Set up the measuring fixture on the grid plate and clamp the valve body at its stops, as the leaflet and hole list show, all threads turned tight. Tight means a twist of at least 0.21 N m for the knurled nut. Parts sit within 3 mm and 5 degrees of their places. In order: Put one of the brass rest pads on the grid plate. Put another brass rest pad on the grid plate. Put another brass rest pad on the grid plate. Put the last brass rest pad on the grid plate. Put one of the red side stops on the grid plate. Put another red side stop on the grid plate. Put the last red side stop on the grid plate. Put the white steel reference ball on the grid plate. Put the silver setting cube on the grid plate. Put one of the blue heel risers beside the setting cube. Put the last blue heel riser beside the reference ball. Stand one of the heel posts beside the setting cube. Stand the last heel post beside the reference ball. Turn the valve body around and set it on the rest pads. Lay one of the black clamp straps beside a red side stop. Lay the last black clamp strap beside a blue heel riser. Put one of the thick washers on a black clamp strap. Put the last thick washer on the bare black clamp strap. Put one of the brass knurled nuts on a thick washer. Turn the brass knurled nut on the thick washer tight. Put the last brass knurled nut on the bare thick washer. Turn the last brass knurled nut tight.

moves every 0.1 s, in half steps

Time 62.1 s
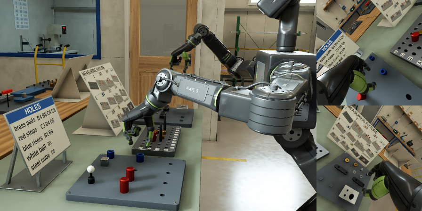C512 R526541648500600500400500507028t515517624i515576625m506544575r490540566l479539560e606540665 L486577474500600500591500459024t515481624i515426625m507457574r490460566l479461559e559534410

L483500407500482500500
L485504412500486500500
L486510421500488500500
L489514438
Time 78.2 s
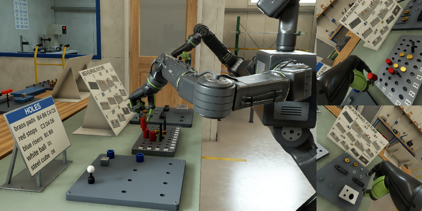C512 R526541648500600500400500507028t515517624i515576625m506544575r490540566l479539560e606539665 L488569522500600499582500442009t515470624i515438625m506455563r490457556l478458551e534532433

Re498502499 L512492598e451494583
L514494599e458494586
L515506597
L512512594
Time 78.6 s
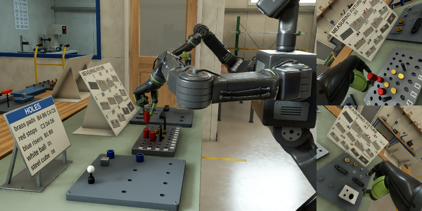C512 R526541648500600500400500507028t515517624i515576625m506544575r490540566l479539560e606540665 L490570544500600499582499442009t515470624i515438625m506455563r490457556l478458551e524531452

L512530578
L510544560502502501500
L506548536
L503540517
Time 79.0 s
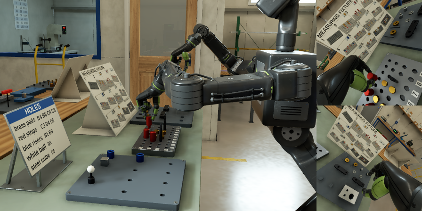C512 R526541648500600500400500507028t515517624i515576625m506544575r490540566l479539560e606540665 L491579555500600500581500442009t515470624i515438625m506455563r490457556l478458551e521536464

L503524503
L503510499
hold
hold
hold
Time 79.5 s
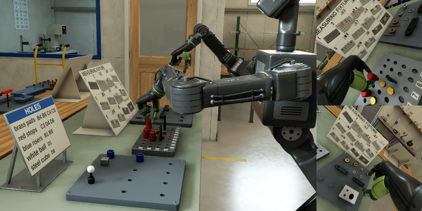C512 R526541648500600500400500506028t515517624i515576625m506544575r490540566l479539560e606539665 L491581556500600500581500441009t515470624i515438625m506455563r490457556l478458551e522538465

hold
hold
L503496495
hold
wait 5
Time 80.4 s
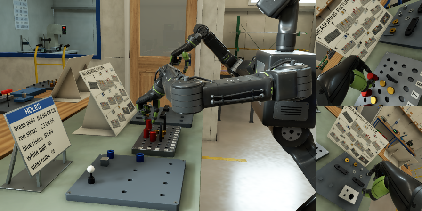C512 R526541648500600500400500507028t515517624i515576625m506544575r490540566l479539560e606539665 L491581556500600500581500441009t515470624i515438625m506455563r490457556l478458551e522538465

L501500498498500499500
L503504499
L503506499499500502500
L503508497
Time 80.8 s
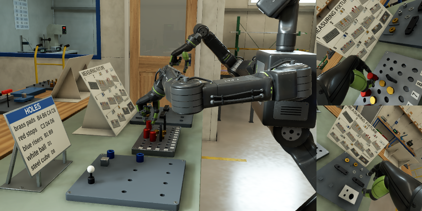C512 R526541648500600500400500507028t515517624i515576625m506544575r490540566l479539560e606539665 L491583556499600499581500441009t515470624i515438625m506455563r490457556l478458551e522538465

L503508497e500500500
L502510496e500500500
L501508498
L501510498
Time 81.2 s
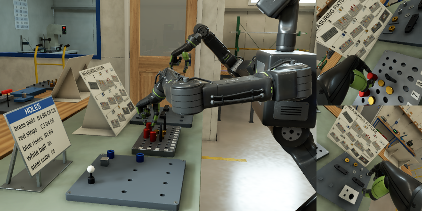C512 R526541648500600500400500507028t515517624i515576625m506544575r490540566l479539560e606539665 L491585556499600499581500441009t515470624i515438625m506455563r490457556l478458551e522539465

L503508499
L503510497
L503506497
L502502496
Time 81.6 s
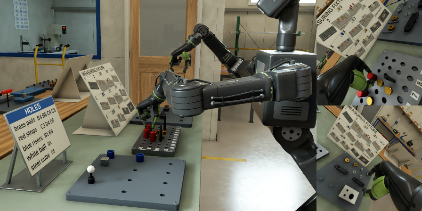C512 R526541648500600500400500507028t515517624i515576625m506544575r490540566l479539560e606539665 L491586556499600499581500441009t515470624i515438625m506455563r490457556l478458551e522540465

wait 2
L502500496t500492498i501508498
L502498496t500499500i500501500
L502496496t500502500i500498500
L501490498t500504500i500496500
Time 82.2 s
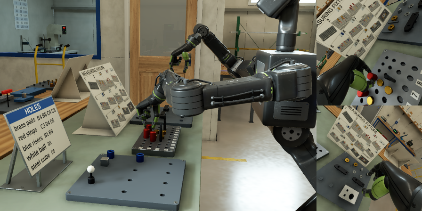C512 R526541648500600500400500507028t515517624i515576625m506544575r490540566l479539560e606540665 L491586556499600499581500441012t515472624i515435625m506455563r490457556l478458551e522540465

L501480498t500508500i500491500m500500502r500501502l500501501
L501468494t500508500m500499504r500504504l501503503
L494464475501500498500t500504500m500500506r500501505l500501504
L487466452503500497500m500500506r500501503l500501503
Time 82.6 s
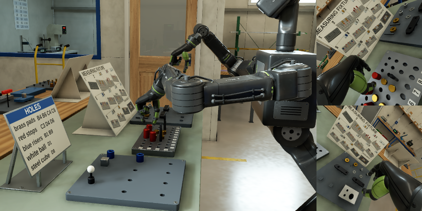C512 R526541648500600500400500507028t515517624i515576625m506544575r490540566l479539560e606539665 L490580552500600499581499441023t515479624i515427626m506455568r490459560l478460554e522537463

L475474425506498496500m500501505r500499504l500499504
L470482407509498495500m500501504e523494420
L468488402510500493500m500501503r500499503e530496415
L468490402510500493500r500500502l500500501e534498421
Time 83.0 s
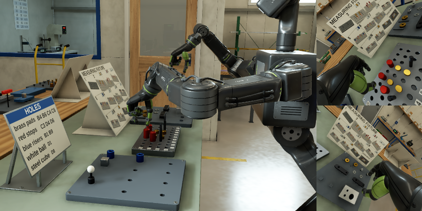C512 R526541648500600500400500506028t515517624i515576625m506544575r490540566l479539560e606539665 L484577533504600506581500442022t515479624i515427626m507456573r490458564l478460558e527536446

L468494402508498493500m500500501
L468492402507498494500m500500501r500501501
L467494399507500494500r500501501l501501501
L467494399510500493500
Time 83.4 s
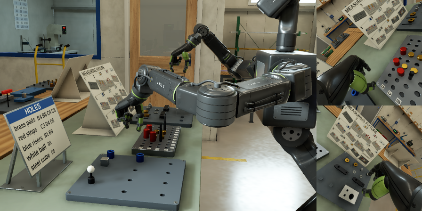C512 R526541648500600500400500507028t515517624i515576625m506544575r490540566l479539560e606540665 L477576512508599511582500442022t515479624i515427626m507456574r490459565l478460559e535537432

L467494399510498493500
L466494401509498495500r500500501l500500501
L466494401507500494500e527498470
L468494402508500493500e522494477
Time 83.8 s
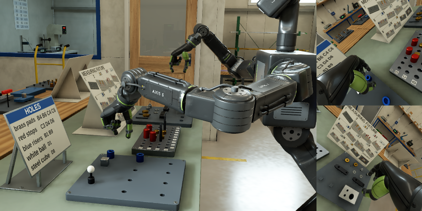C512 R526541648500600500400500507028t515517624i515576625m506544575r490540566l479539560e606539665 L470575491513598518582500443022t515479624i515427626m507456574r490460566l478461560e543537423

L468494402509498495500
L466494401509498495500
L468496402507500494500
L468496402507500494500
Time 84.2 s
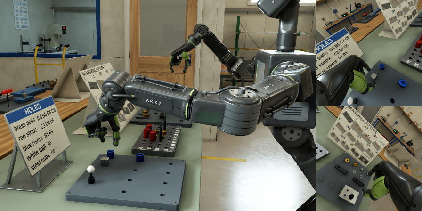C512 R526541648500600500400500507028t515517624i515576625m506544575r490540566l479539560e606539665 L464574470517595525583500444022t515479624i515427626m507456574r490460566l478461560e545537421

L468502402507500494500
L467510404507498494500
L472522417507498494500
L477532430
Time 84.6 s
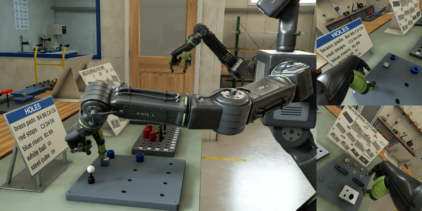C512 R526541647500600500400500507028t515517624i515576625m506544575r490540566l479539560e606539665 L457577451521593531583500444022t515479624i515427626m507456574r490460566l478461560e541538425

L486538454501500498500
L494536475500500500500
L501524489
L502508496
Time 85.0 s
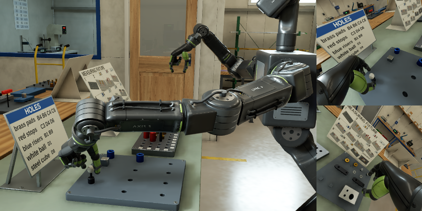C512 R526541648500600500400500507028t515517624i515576625m506544575r490540566l479539560e606539665 L456584446521593531583500444022t515479624i515427626m507456574r490460566l478461560e537540430

L503500499
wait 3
L502498501
hold
L503498503
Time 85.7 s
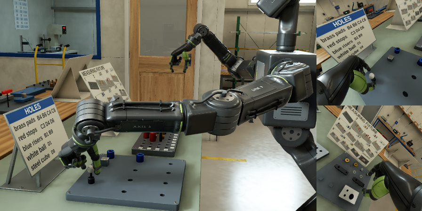C512 R526541648500600500400500507028t515517624i515576625m506544575r490540566l479539560e606539665 L456584446521593531583500444022t515479624i515427626m507456574r490460566l478461560e537540430

hold
hold
hold
L503510499t500496501i500505500
L504522500
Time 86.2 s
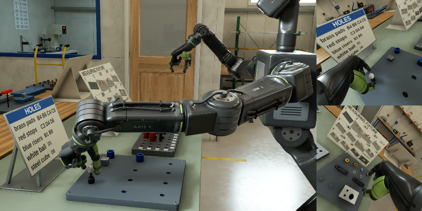C512 R526541648500600500400500507028t515517624i515576625m506544575r490540566l479539560e606539665 L456585446521593531583500444021t515478624i515428626m507456574r490460566l478461560e537541430

L504528502t500496500i500506500
L504528502t500494500i500506500
L502520501t500494500i500506500
L503512499t500495500i500506500
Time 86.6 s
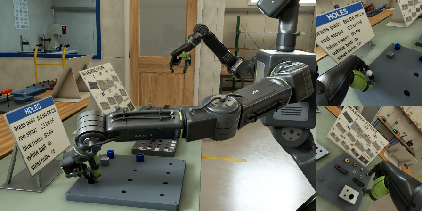C512 R526541648500600500400500507028t515517624i515576625m506544575r490540566l479539560e606539665 L456591447521593531583500444011t515471625i515436626m507456574r490460566l478461560e537543431

Lt500495500i500506500
Lt500495500i501506500
L503498499t500499499i500503499
Lt501493497i502509497m500500499r500500499l501500499
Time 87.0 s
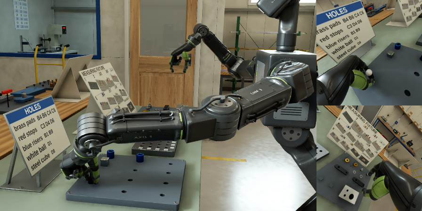C512 R526541648500600500400500507028t515517624i515576625m506544575r490540566l479539560e606539665 L456592447521593531583500444006t515469625i515439626m507456574r490460566l478461560e537544431

Lt501486495i502514494m500500497r500500497l501500497
Lt502481494i503517493
Lm500500497r500500497l501500497
Li503516494m500500497r500500497
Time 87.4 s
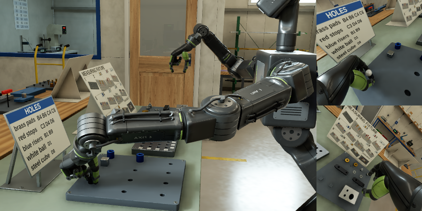C512 R526541648500600500400500507028t515517624i515576625m506544575r490540566l479539560e606539665 L456592447521593531583500444005t515468624i516441625m507456571r490460563l479461557e537544431

Lt502483494m500500497r500500497l500500498
L503492499m500500497r500500497l500500498
L502484501
L502478501m500500497r500499497l500499498
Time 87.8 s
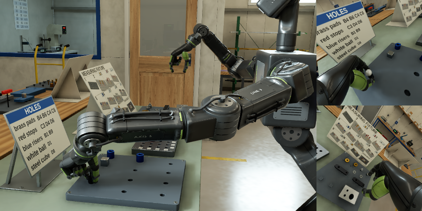C512 R526541648500600500400500507028t515517624i515576625m506544575r490540566l479539560e606539665 L456591447521593531583500444005t515468624i516441625m507456568r490460560l479460554e537543431

L504474502e501484494
L508464510t502483495m500500497r500499498l500499498
L512458526
L524464548m500499498r499499498l500499499
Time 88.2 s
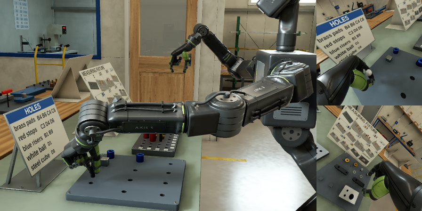C512 R526541647500600500400500507028t515517624i515576625m506544575r490540566l479539560e606539665 L457584449521593531583500444005t515468624i516441625m507456564r490459557l479459552e540540427

L535472573
L542484585500498500500
L541490587e524498476
L541494589e516496485
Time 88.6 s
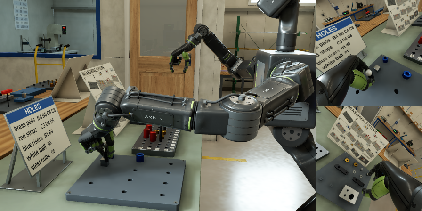C512 R526541648500600500400500507028t515517624i515576625m506544575r490540566l479539560e606539665 L464581466520593530584499445005t515468624i516441625m507455563r490458556l478458551e547541420

L539496588e508498493
L541498589503498499500e503500497
L540498586
L540498585
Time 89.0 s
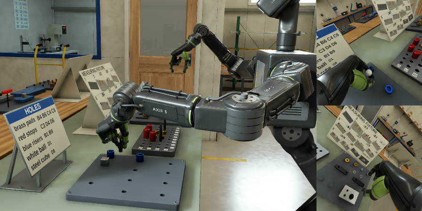C512 R526541648500600500400500507028t515517624i515576625m506544575r490540566l479539560e606539665 L472580485520593531584500446005t515468624i516441625m507455563r490458556l478458551e548540419

L541502587500500500500
L541502587500498500500
L539502584
L537506578
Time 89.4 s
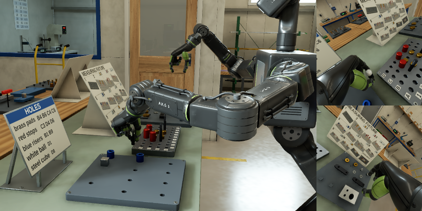C512 R526541648500600500400500507028t515517624i515576625m506544575r490540566l479539560e606539665 L480582504520593531585499447005t515468624i516441625m507455563r490458556l478458551e545541422

L535510573e478504523
L529516557t503483494m500500499r500499499e482504520
L518518537e485504517
L510512518e493506510
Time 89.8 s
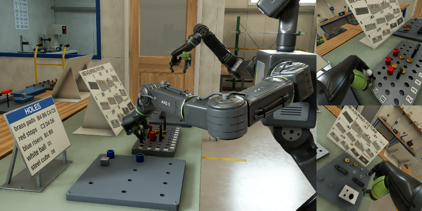C512 R526541648500600500400500507028t515517624i515576625m506544575r490540566l479539560e606540665 L486585517520593531585499447005t516468624i516441625m507455563r490457556l478458551e541542427

L503506503
hold
hold
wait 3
L502498496
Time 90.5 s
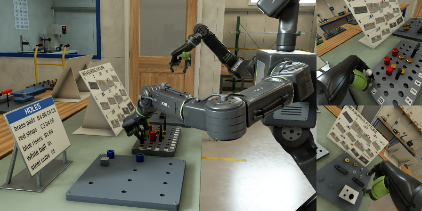C512 R526541648500600500400500507028t515517624i515576625m506544575r490540566l479539560e606539665 L486586518520593531585500447005t516468624i516441625m507455562r490457556l478458551e540543427

hold
hold
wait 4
L501500498497500501500
L503502499495500502500
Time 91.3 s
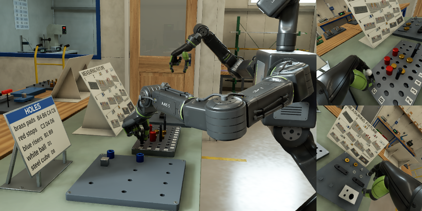C512 R526541648500600500400500507028t515517624i515576625m506544575r490540566l479539560e606539665 L486587518520593530585499447005t516468624i516441625m507455562r490457556l478458551e540543427

L502506501
L502508501
L501508498
L502508496
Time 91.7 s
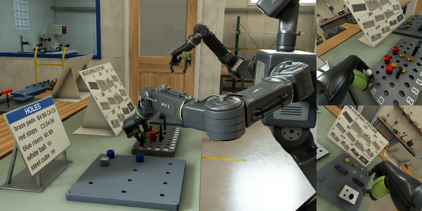C512 R526541648500600500400500507028t515517624i515576625m506544575r490540566l479539560e606539665 L486588518519594529585499447005t516468624i516441625m507455562r490457556l478458551e540544428

L503508497
L503510499
L501508498
L501508498
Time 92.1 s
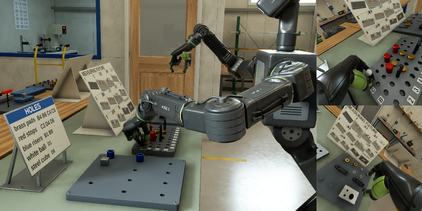C512 R526541648500600500400500507028t515517624i515576625m506544575r490540566l479539560e606539665 L486591518519594529585499447005t516468624i516441625m507455562r490457556l478458551e540545428

L501506498
hold
hold
L503502499
hold
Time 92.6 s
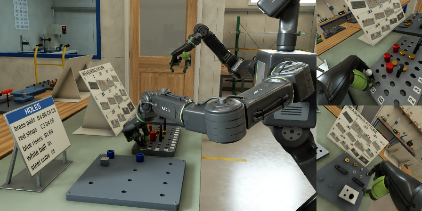C512 R526541648500600500400500507028t515517624i515576625m506544575r490540566l479539560e606539665 L486591518519594529585499447005t516468624i516441625m507455562r490457556l478458551e540545428

Lt501491498i501508498
L503500499t501500500i500501500
L503498499t500502500i500498500
L503496499t500504500i500496500
L503488497t500510500i500488500m500500502r500501502l500501502
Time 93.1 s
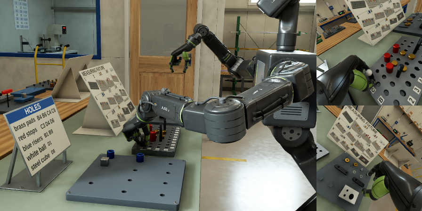C512 R526541648500600500400500507028t515517624i515576625m506544575r490540566l479539560e606539665 L486591518519594529585499447009t516471624i516438625m507455562r490457556l478458551e540545428

L503480497t499511500i499487500m500503504r500502506l500501504
L501474498t499507500i499491500m500502508r500502506l500501503
L501470498m500501507r500502504l501502503
L501468498m499500506r500501503l501501503
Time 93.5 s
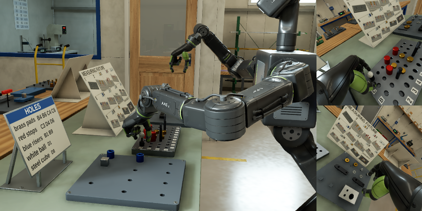C512 R526541648500600500400500507028t515517624i515576625m506544575r490540566l479539560e606539665 L486586518519594529585499447024t515480624i515426626m507457570r490460562l478460555e540543428

L501466498m499499504l501501504
L495466487497496501500r500500502l500500503
L484468468494492504500r500500502
L471474449490486507500
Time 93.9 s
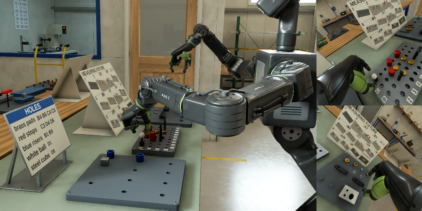C512 R526541648500600500400500507028t515517624i515576625m506544575r490540566l479539560e606539665 L484580515517595527586499449025t515481624i515426626m506456574r490461565l478461559e540540426

L460486433488480508500r500499501
L454494422483476508500r500499501e513478482
L454498422483476508500m500500501
L453502421482474510500
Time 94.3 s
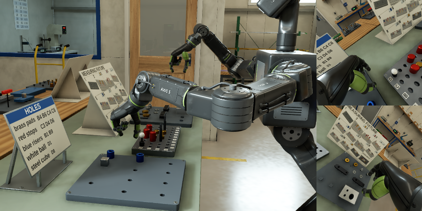C512 R526541648500600500400500507028t515517624i515576625m506544575r490540566l479539560e606539665 L474578499508598519593499464025t515481624i515426626m506456574r490460566l478461559e543536423

L454506424481474507500
L455508426480476506500
L457512430480476504500
L465516442482478505500
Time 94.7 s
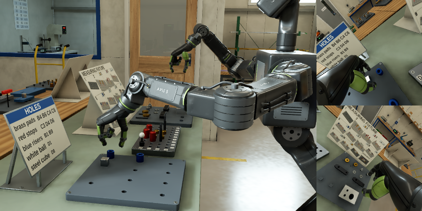C512 R526541648500600500400500507028t515517624i515576625m506544575r490540566l479539560e606539665 L464580483502600506598499483024t515481624i515426626m506456574r490460566l478461559e543536423

L476520461488482503500
L487520476492490503500
L494512489
hold
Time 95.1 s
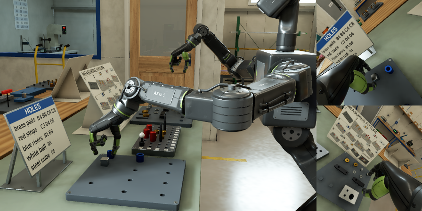C512 R526541648500600500400500507028t515517624i515576625m506544575r490540566l479539560e606539665 L460584476500600499600500491024t515481624i515426626m506456574r490460566l478461559e542537423

L503498499500500500500
hold
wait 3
L502508501500504500500t500495500i500505500
L502520501500506500500
